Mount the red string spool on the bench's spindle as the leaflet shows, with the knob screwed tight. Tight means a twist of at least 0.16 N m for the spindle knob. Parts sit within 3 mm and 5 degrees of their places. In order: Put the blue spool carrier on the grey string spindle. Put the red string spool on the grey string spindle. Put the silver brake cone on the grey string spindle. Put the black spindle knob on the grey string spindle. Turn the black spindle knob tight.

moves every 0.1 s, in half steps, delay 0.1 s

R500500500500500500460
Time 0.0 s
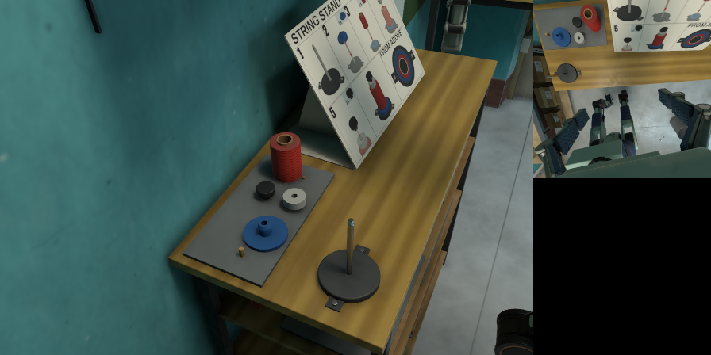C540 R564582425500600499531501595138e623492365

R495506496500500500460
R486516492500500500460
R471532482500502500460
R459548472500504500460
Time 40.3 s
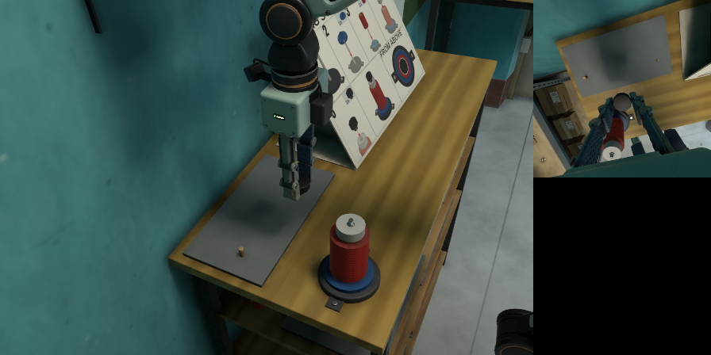C540 R505624392499600501549500587036e581509367

R553458427
R551464430
R542478441
R533492452
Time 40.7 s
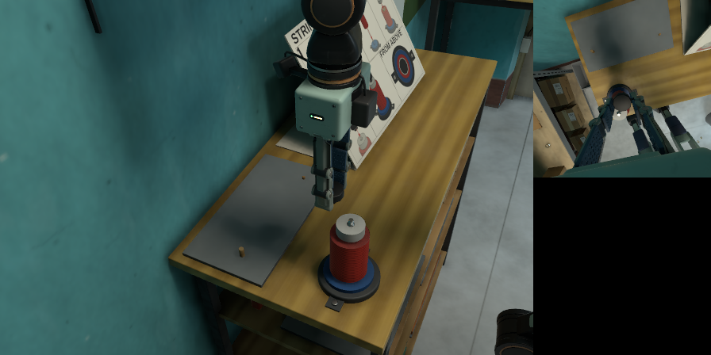C540 R517616376499600501549500587036e593501360

R520506472
R507514488498500499500
hold
hold
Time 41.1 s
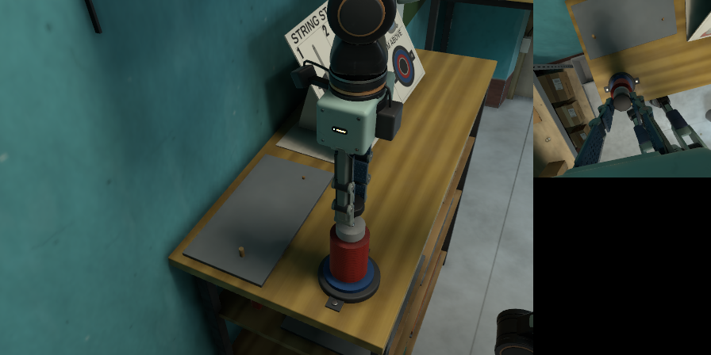C540 R520617370500600500549500587036e594500359

R500500500
hold
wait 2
R500504500
R500508500
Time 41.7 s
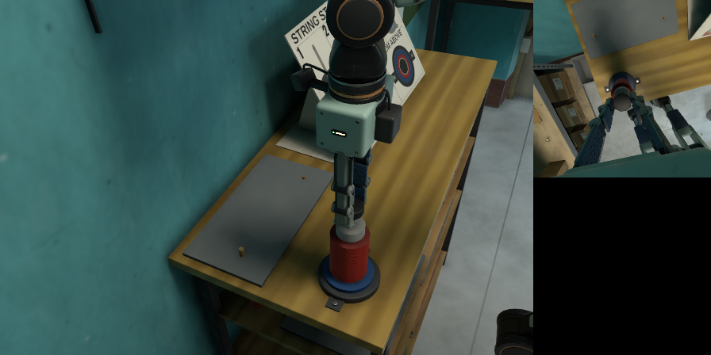C540 R520617370500600500549500587036e594500359

R502508501
R502508501
R500508500
hold
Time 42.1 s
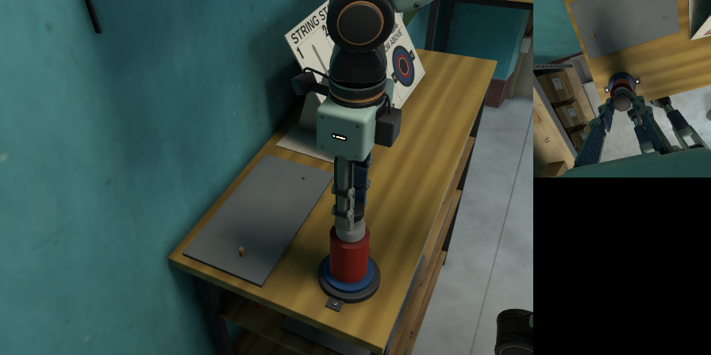C540 R520619370500600500549500587036e593501359

R500502500
hold
hold
R500502500500544500500
R500502500499590502500
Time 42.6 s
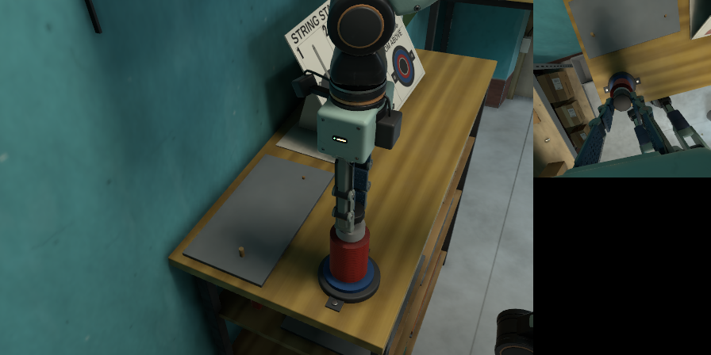C540 R520619370500600500560500580036e593501358

R500502500499606502500
R500502500499606502500
R500502500499604502500
R500502500499604502500
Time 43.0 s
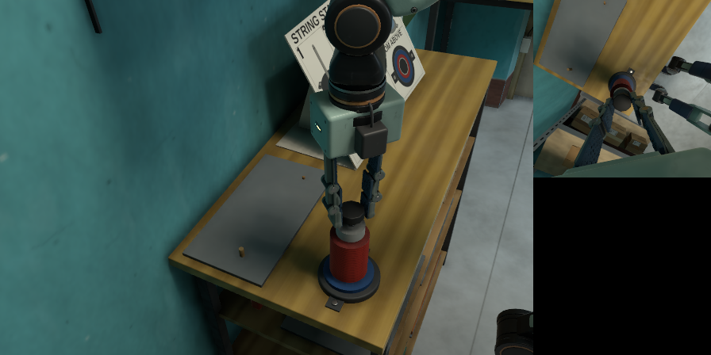C540 R520619370501600500599499512036e592501354

R500502500500606503500
R500502500500604503500
R500502500500606503500
R500502500502604501500
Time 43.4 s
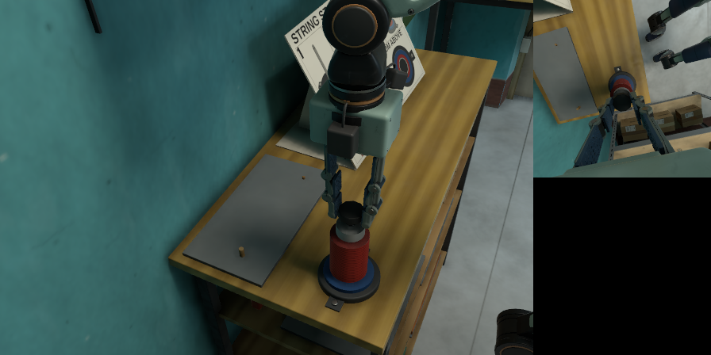C540 R520619370500600499577499436036e591502350

R500502500502604501500
R500502500502604501500
R500502500502604501500
R500502500502598501500
